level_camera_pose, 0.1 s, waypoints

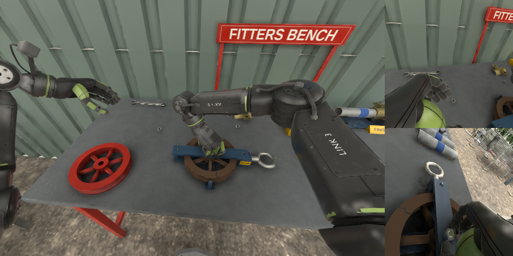R 70 441 348, 0 100 -1, 82 -1 -58, 14, tips 17 27 107, 17 66 108, 7 45 63, -10 42 56, -22 42 51. L -271 254 398, 68 74 -4, -7 1 -100, 58, tips 15 -10 124, 21 -83 125, 4 -83 125, -12 -84 122, -27 -86 109. Base. Head -7 42. Camera 496, 0 67 74, 100 0 0
R517610337500600499582499442014t500500500i500500500m500500500r500500500l500500500 L432563350568574496493501400058t500500500i500500500m500500500r500500500l500500500 B500500500 E500500

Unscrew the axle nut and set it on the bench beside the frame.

R517610337500600499529499404014i500500501m500499503r500499502l500499501 L432563350567574495493500400058 E504502
